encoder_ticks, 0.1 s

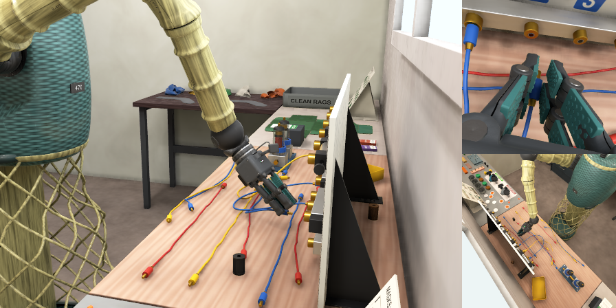R joints 116 2 28 105 44 46 -41, 824 -22 84, 70 -8 -71, -12 -99 0, 13. Torso joints 711. Camera 1089 -1113 527, -34 90 -27, 94 35 0
3370,2076,2365,3246,2550,2576,1581,13,711

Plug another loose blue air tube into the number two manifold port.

3363,2096,2361,3233,2473,2520,1549,0,710
